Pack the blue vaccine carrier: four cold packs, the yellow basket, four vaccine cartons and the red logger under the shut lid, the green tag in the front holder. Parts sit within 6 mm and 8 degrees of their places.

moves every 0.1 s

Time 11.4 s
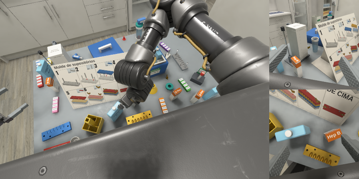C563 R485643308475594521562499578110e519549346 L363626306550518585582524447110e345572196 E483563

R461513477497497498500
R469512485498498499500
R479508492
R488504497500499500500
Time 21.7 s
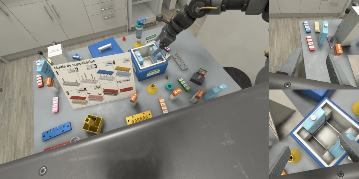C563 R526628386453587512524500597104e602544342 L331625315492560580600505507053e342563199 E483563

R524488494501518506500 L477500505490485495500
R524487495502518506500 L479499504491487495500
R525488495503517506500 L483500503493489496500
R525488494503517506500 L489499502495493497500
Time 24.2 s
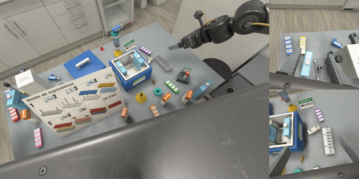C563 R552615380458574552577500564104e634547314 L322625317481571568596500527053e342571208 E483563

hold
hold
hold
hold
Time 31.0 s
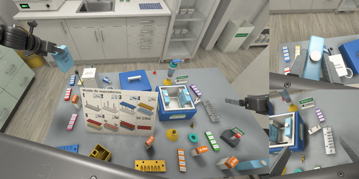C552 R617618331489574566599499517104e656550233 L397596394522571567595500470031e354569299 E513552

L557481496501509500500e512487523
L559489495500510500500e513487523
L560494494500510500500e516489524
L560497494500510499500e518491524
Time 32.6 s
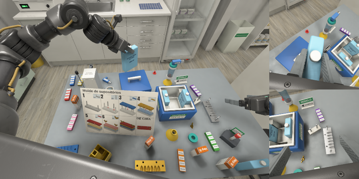C552 R617619331489574566599500517104e656550233 L494592386553571546566500424031e401559339 E513552

L558499493500509500500
L558498493500509500500
L558498493500510500500
L557498493500510499500
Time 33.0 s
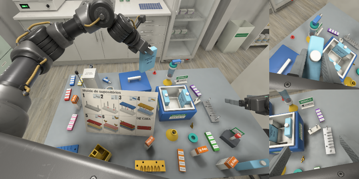C552 R617619331489574566599500517104e656550233 L518592384559571539555500416031e420558344 E513552

L558499493500510499500
L558502493501510500500
L557504494501510500500
L554512493500512500500
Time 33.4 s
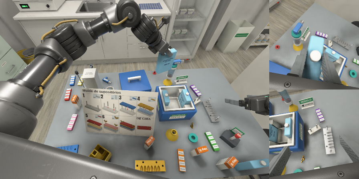C552 R617619331489574566599500517104e656550233 L542593381564571530542500409031e440557345 E513552

L550521493500514499500
L541534494500515499500
L530543495500516500500
L518546496500515500500
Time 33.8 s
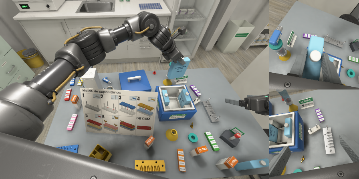C552 R617619331489574566599500517104e655550233 L560606379569571515522500402031e457562342 E513552

L508541497501512500500
L501530499501508500500
L499519499500505500500
hold
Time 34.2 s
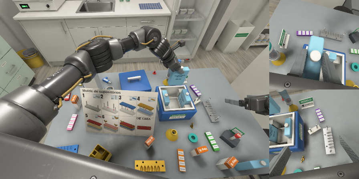C552 R617619331489574566599500517104e656550233 L563620378570571506508500400031e462567340 E513552

L499502499
hold
hold
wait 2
L498499499
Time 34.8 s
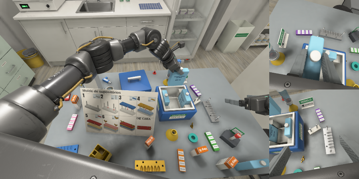C552 R617619331489574566599500517104e656550233 L563620378570571506508500400031e462567340 E513552

hold
hold
hold
L500505499
L500513498
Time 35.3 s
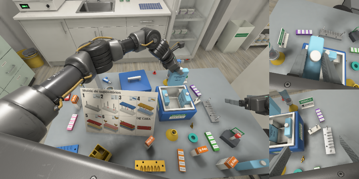C552 R617619331489574566599500517104e656550233 L562621378570571506508500400031e462568340 E513552

L500522497
L500527498
L499530499
L499528500
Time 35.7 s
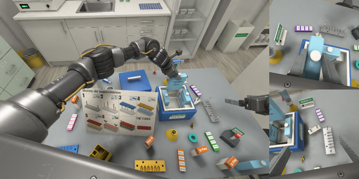C552 R617619331489574566599500517104e656550233 L563632377570571506508500400031e463574338 E513552

L499528500
L500528500
L500527501
L499526502
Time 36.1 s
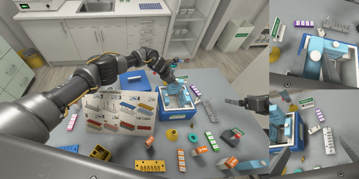C552 R617619331489574566599500517104e656550233 L563644378570571506508500400031e467579335 E513552

L499524501
L499523500
L499521500
L499519501
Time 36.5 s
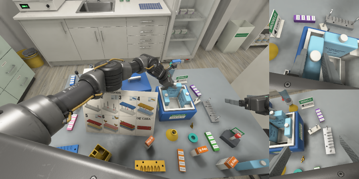C552 R617619331489574566599500517104e656550233 L563654378570571506508500400031e472583331 E513552

L500514501
L500510501
hold
hold
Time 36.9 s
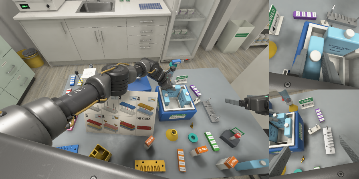C552 R617619331489574566599500517104e655550233 L563659378570571505508500400031e478585328 E513552

hold
hold
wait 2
L500499501
hold
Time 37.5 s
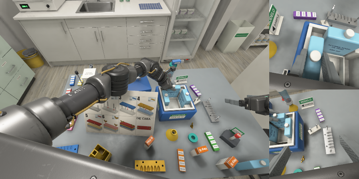C552 R617619331489574566599500517104e656550233 L563659378570571505508500400031e478585328 E513552

hold
hold
L500500501501500499510
L500500501501500499509
L500500501500500500500
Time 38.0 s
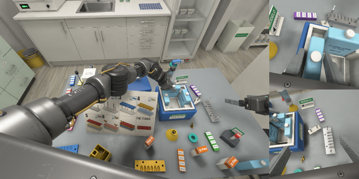C552 R617619331489574566599500517104e656550233 L563659379571570506508500400040e478585328 E513552

hold
R503501499500500500506 L500496499
R509504498 L500488499
R519507495 L499475500
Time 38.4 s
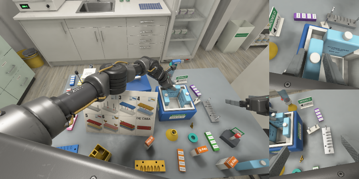C552 R619620330489574566599500517110e656551232 L563656379570571506508500400040e476584329 E513552

R530511492 L497463500500499500500
R540515488501500500500 L490456499500497500500
R545517486 L479454498500495500500
R547518485 L467456498500492500510
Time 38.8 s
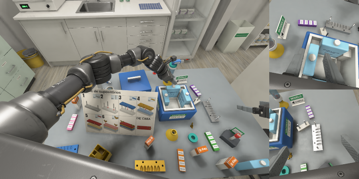C552 R636626326489574567599500517110e656553223 L557638379570571510514501401040e459579338 E513552

R546517486 L460458499499490500500e444496514
R546518486501499500500 L456460499499489500500
R547518486 L455462498499489501500
R544517487 L456464498499489501500
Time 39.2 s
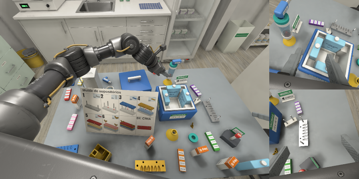C552 R655633320488573567598500518110e656554217 L539621378567571521529500404050e437576342 E513552

R539515488 L454466498499488501500
R529511491 L451468498499488501500
R519507495 L447472498499488501500
R509503498 L446478497499488500500
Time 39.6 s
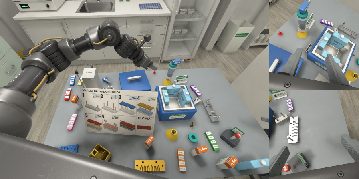C552 R666638317488573567598500518110e656556217 L518608377562572532546501411050e419570343 E513552

L444482497499487500500
L442489497499487501500
L441494497499488501500
L441499497498489501500
